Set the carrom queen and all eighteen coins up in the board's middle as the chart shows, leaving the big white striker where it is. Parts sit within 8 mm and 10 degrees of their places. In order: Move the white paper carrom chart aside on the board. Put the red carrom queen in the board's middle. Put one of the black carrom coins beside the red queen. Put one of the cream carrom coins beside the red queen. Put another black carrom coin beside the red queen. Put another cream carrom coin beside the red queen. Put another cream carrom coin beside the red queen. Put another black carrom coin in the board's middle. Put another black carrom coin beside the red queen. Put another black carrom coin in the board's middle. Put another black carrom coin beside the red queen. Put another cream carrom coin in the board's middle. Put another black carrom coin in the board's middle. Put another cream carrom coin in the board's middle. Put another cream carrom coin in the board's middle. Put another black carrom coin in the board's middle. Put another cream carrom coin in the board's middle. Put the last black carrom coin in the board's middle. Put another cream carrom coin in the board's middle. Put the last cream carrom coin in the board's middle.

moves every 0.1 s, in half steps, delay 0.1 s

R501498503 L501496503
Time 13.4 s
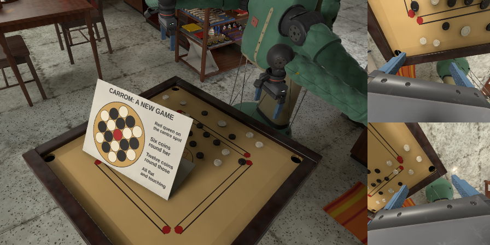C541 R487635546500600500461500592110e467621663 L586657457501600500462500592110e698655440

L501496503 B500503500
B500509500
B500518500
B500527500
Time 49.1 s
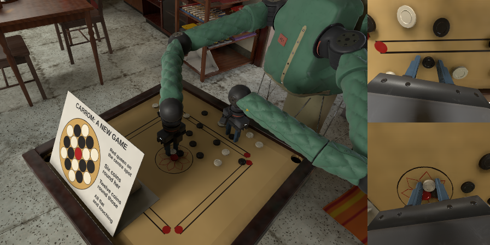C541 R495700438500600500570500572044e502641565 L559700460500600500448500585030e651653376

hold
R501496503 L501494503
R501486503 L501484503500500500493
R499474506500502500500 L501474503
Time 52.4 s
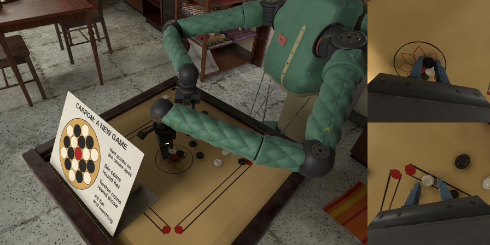C541 R510697493500600500600500496042e493647618 L488697431500600500473500596030e607650390

R498512508 L505512503
R500514507 L507514504
R500510504 L507510504
R501506503 L506506501
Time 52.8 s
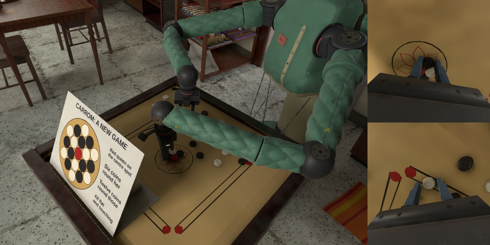C541 R510700494500600500600500496042e493649619 L489700431500600500473500596030e608651390

hold
L503498502
R502498501499500502481 L502496504500500500514
L501496503500500500512
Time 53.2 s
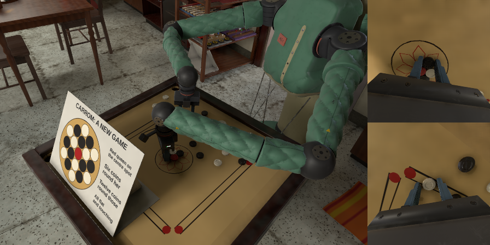C541 R510700494500600500600500496042e493649619 L490700431500600500473500596030e609652390

hold
hold
R499496502
R499484502 L501484503
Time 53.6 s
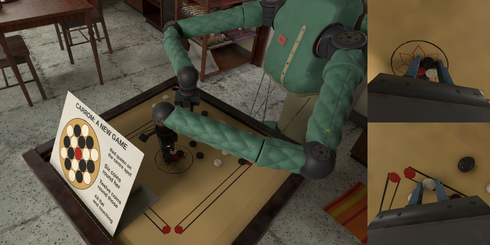C541 R510700494500600500600500496030e493649619 L489700431500600500473500596042e609652390

R501472503 L501472503
R502468501 L515466506499504502500
R503472499 L532472512499510502500
R501478494501502498500 L558476520500514500500
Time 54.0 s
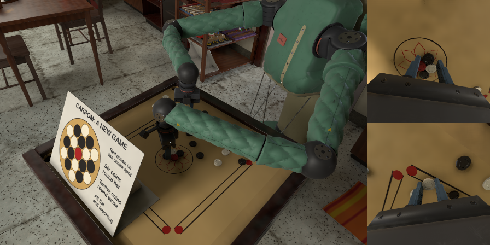C541 R510695494500600500600500496030e493646619 L492695432499600500476500597042e611650389

R499482490 L576480529500516500500e537498480
R495490485500502500500 L592490534500516500500e552498475
R493494480499504502500 L601494537501516498500e556500475
R491496469499506502500 L609498539501516498500
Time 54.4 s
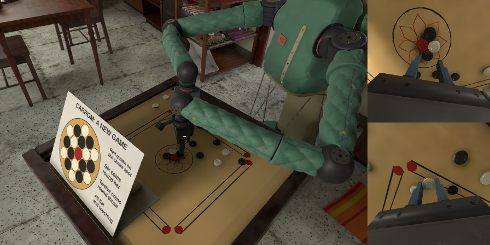C541 R509693490500600500600500493030e492646615 L513693440499600500488500599042e623649383

R490498459500506500500 L608496538500516500500
R486496445500506500500 L607498540500516500500
R483498434499506502500 L607498540499516497500
R479496418499506502500 L607498540499516497500e557496483
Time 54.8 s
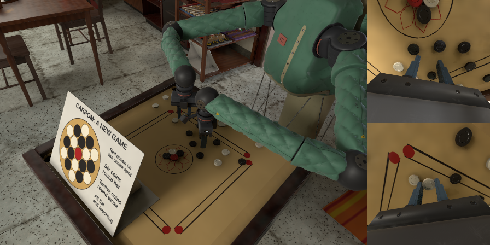C541 R506693480500600500599500490030e493645605 L531693446499600499498501600042e637649378

R476498404499506502500 L609498539501516498500e558492485
R475496397500506500500 L609498539501516498500e560492485
R475498397499506502500 L608498541501516498500
R474496399497508501500 L605496542501516498500
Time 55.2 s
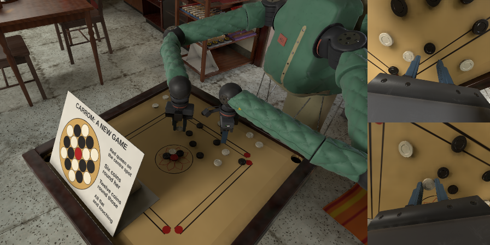C541 R501693459500600501599500485030e496644585 L553693454499600499510501600042e650646374

R473496400497508501500 L605498539501516498500
R473496396497506501500 L600502536501516498500
R474498399499506502500 L587508533501516498500
R476502407499506502500 L565512527500514500500
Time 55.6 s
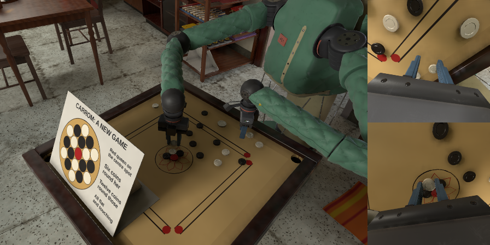C541 R496693438501600501598499480030e503642564 L573694461500600500521500598042e662645373

R478508419499506502500 L547514519500512500500
R484512437498506503500 L528508512
R490512459498506503500 L512502507501504498500
R494506478 L504500505
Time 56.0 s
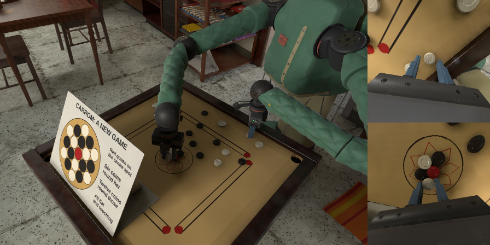C541 R492696424500600501597500476030e510640549 L580696463500600500527500596042e665646373

R497502489
hold
hold
hold
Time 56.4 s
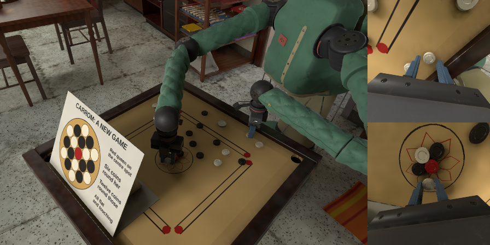C541 R492697422499600500597501476030e511640548 L580697463500600500527500596042e666646373

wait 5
R501506505 L500504504
R500514507 L500512504
R502516508 L501514503
R502510508 L502510501
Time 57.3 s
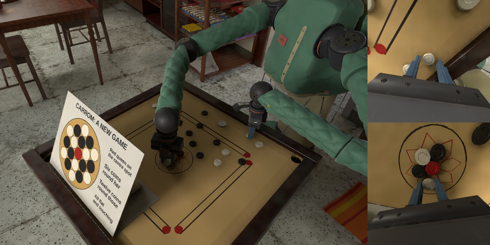C541 R492699423500600500597501476030e511642548 L580699464500600500527500596042e666647373

R503504507 L501504503
R501500505 L501502503
hold
hold
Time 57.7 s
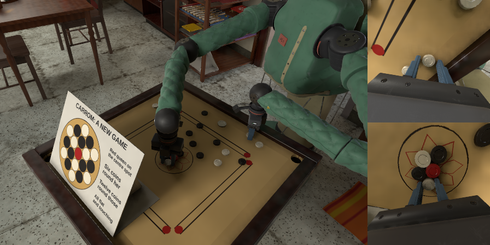C541 R492700423500600500597500476030e510642549 L580700464500600500527500596042e666647373

R501498503500500500514 L501496503500500500481
R501498503500500500512
hold
hold
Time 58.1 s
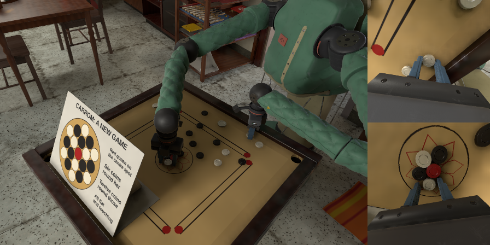C541 R492700424500600500597500475042e510642549 L580700464500600500527500596030e666647373

R502496501 L502496501
R502486501 L502484501
R503474502 L497472501e494486499
R508466514500498500500 L486468496499504502500
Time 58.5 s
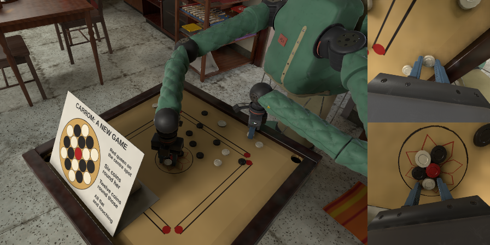C541 R492698423500600500597500476042e510641549 L580698464500600500527500596030e665646373

R517470534500496500500 L472472488497510501500
R527476556500492500500e479514543 L451478478498512499500
R538482574500492500500 L432482469500514500500
R547488589501490498500 L417490460500516500500
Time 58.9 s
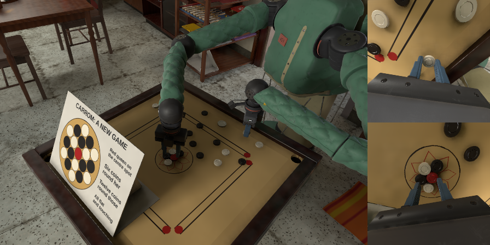C541 R497694433499600500598501480042e505642560 L570693459500600500535500594030e660644373

R555494600501490498500 L408494455499518502500
R555496603501492498500 L406498454499516502500
R556498605500492500500 L405498453499516502500
R554496604501490498500 L403496452499516502500e446502510
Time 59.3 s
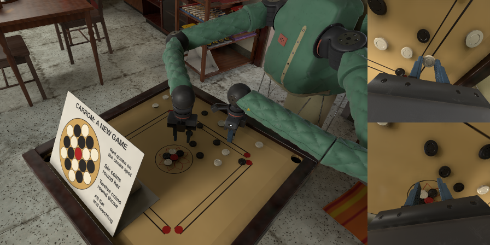C541 R508693453499600500599501486042e498645579 L551693449500600501546499589030e651646374

R554498604501490498500 L405496453497516501500
R556498605501490498500 L403496452497516501500
R556498605501492498500 L405498453499516502500
R556496605501492498500 L405496453499516502500
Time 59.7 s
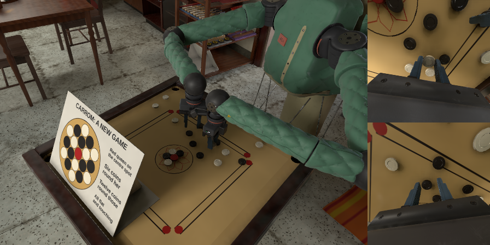C541 R519693474499600500600501493042e494647598 L531693439500600500556500583030e640646376

R555498603501492498500 L406498454499516502500e435502520
R551504598501490498500 L412504457499516502500
R544510582501490498500 L424508464499516502500
R537514566501492498500 L440512471499516502500
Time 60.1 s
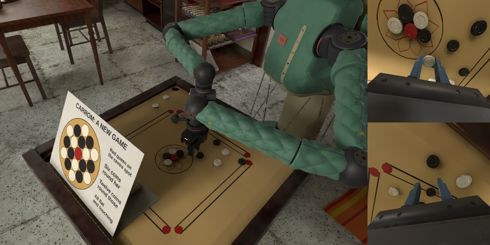C541 R529694494499600499600501500042e493649614 L513694430500600501565499576030e629646380

R526512546501494498500 L460512481497512501500
R514508527 L478508489497508501500
R508504514500498500500 L489504496
R503500507500498500500
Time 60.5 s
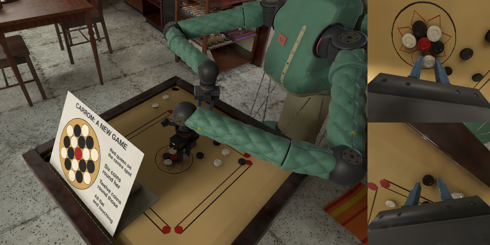C541 R532697500500600500600500502042e494650619 L507697427500600500570500572030e625646381

hold
hold
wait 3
R500498500 L502496501
hold
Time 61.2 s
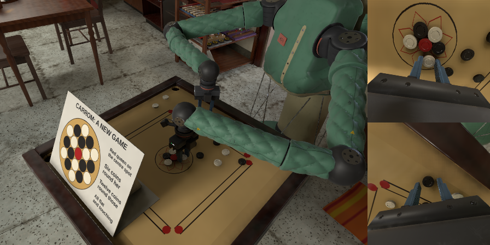C541 R532697500500600500600500503042e494650620 L507697427500600500570500572030e625647381

hold
hold
R500504500 L500504504
R497512501 L499512506
R497514501 L497514505
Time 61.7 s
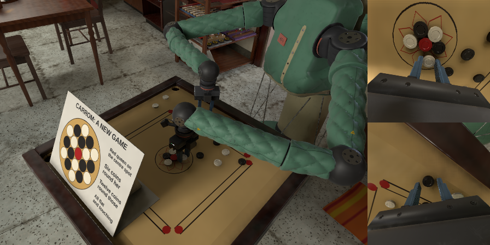C541 R532698500500600500600500503042e494651619 L507698427500600500570500572030e625647382

R499510502 L497510505
R502506501 L497504505
L500500504
hold
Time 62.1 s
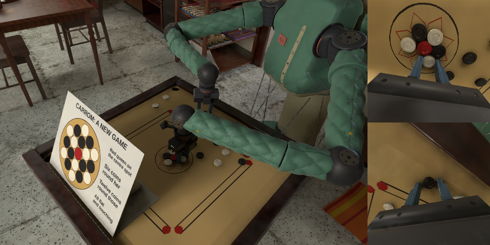C541 R532700500500600500600500503042e494652619 L506700427500600500570500572030e624648382

R501498503500500500481 L502498501500500500515
L501496503500500500512
L501496503
hold
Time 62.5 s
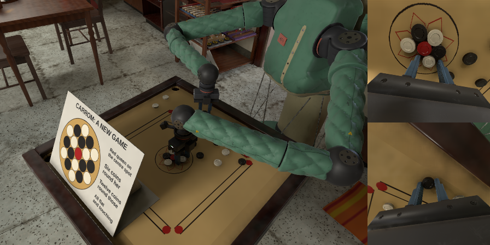C541 R532700500500600500600500503030e494652620 L506700428500600500570500572043e624648382

R502496501 L502494501
R502484501 L503484499
R500474500 L504472500
R494468487500498500500 L516468500500494500500
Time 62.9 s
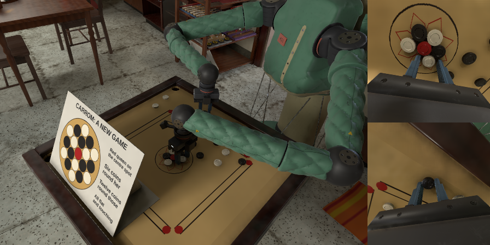C541 R532699500500600500600500503030e494651619 L506699427500600500570500572042e624647382

R489472468500496500500 L534472502500488500500e517492491
R480476444500494500500 L557478499500484500500e541490482
R472482425500492500500 L576480501500482500500
R466488408499492502500 L592486501500480500500
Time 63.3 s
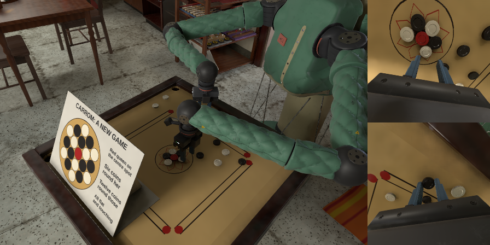C541 R529694491500600500600500506030e493648609 L515694427500600499563501577042e633645378

R462494399499492502500 L601494502500478500500
R462498396499492502500 L605498500501478498500
R460498395497492501500 L607496501501480498500
R459498392497492501500 L608496502501480498500e595484482
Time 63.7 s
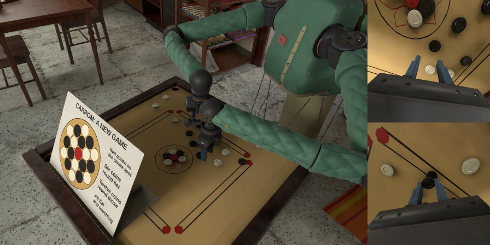C541 R521693470500600501599500512030e495646591 L535693427500600499551501586042e652643373

R458496394499492502500 L606498502500480500500e593478485
R458496394499492502500 L598502500500478500500
R460498395499492502500 L586510500501480498500
R459498392497492501500 L567512500501482498500
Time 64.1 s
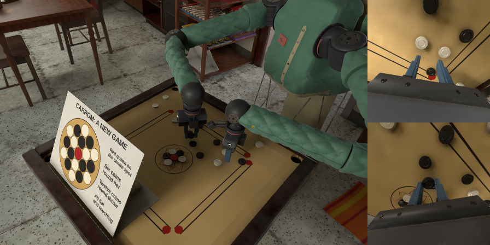C541 R512693448501600501598499518030e500643571 L556694427499600499538501593042e671639371

R460498395496492502500 L546512502501484498500
R462502403498492503500 L526508504
R467508415499492502500 L514502504500496500500
R474510434499492502500
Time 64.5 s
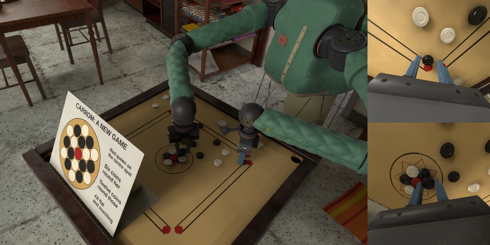C541 R505694427500600501597499523030e509640551 L564697427500600500529500596042e677638371

R482510457497494501500
R489506475 L501496503
R493502491499498502500
R499498497
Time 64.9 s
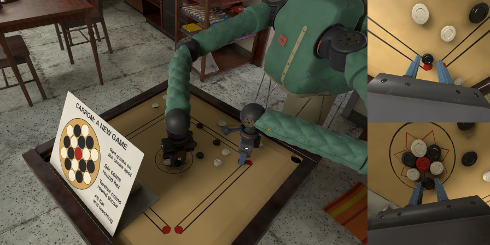C541 R501697418500600500596500527030e513640545 L565697427500600500529500596042e677637371

hold
hold
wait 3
R500496504
hold
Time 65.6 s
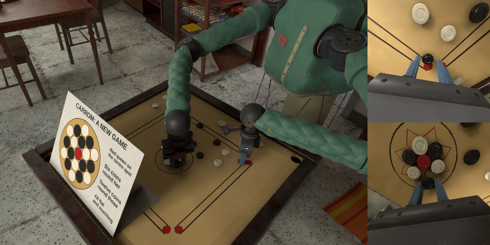C541 R501697418500600500596500527030e513639544 L565697426500600500529500596042e677637371

hold
hold
R501504505 L500504500
R500512507 L500512500
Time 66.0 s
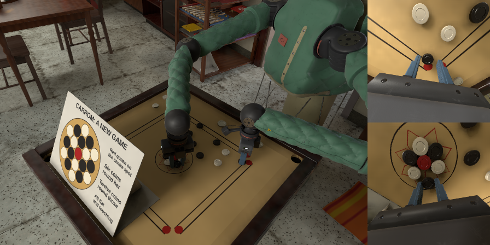C541 R501697418500600500596500527030e512640545 L565697426500600500529500596042e677638371

R499516509 L500514500
R500510507 L500510500
R501504505 L500506500
R501500505
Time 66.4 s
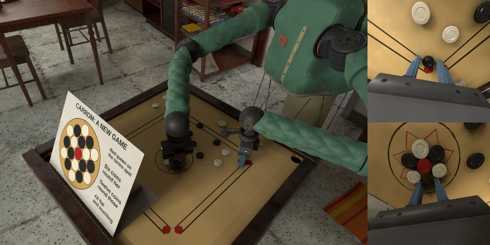C541 R501700419500600500596500527030e512641546 L564700426500600500529500596042e677638371

hold
hold
R502498501500500500515 L501498503500498500481
R502498501500500500512
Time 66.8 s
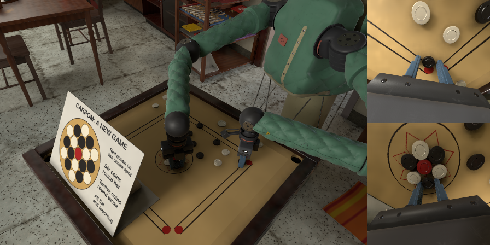C541 R501700419500600500596500527030e512641546 L564700426500600500528500596042e677639371

L502496501500500500500
L502496501
hold
hold
R502498501 L501494503
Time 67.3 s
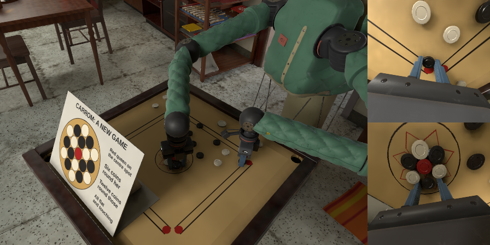C541 R501700419500600500596500527042e512641546 L565700426500600500528500596030e677639371

R507498488 L501484503
R515498474 L501472503
R525498473 L502470501
R529498482 L500472500
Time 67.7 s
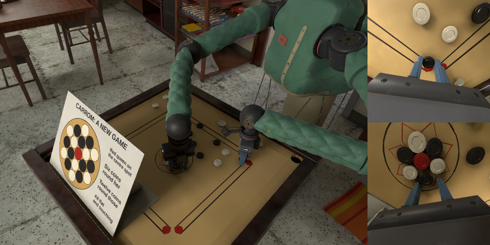C541 R503700416500600501596500527042e515641542 L565696426500600500528500596030e678638371

R531498495 L499476502
R527498509 L496480502
R513498517 L496488502500498500500
R503498518 L493494503
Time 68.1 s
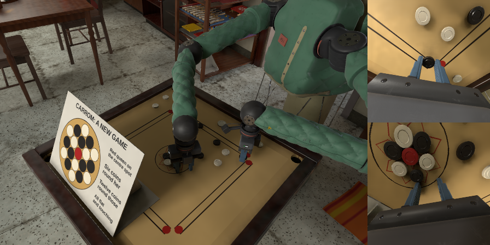C541 R508700416500600500596500527042e514642543 L564693426500600500528500596030e677637371

R498498515 L493498503500498500500
R499496513 L492496502500496500500
R500484507 L490496501
R501472503 L485496502500494500500
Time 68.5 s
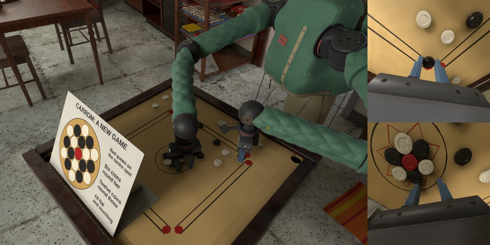C541 R508700418500600500596500527042e513641545 L562693426500600500526500597030e675638371

R506466513500504500500 L480498502500494500500
R511470532500508500500 L477496503499492502500
R516476559500510500500e476510544 L473496503499490502500
R523480579500510500500e469520563 L470496503500490500500
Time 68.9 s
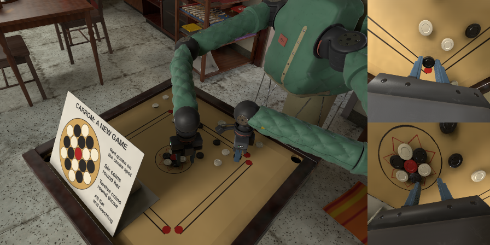C541 R510694424500600500597500523042e509640551 L557693426500600500520500598030e670639371

R527488595500512500500 L466498503500488500500
R533492605500512500500 L460496502500486500500
R534498611501512498500 L453496500498486499500
R535498614501512498500 L448496502498486499500
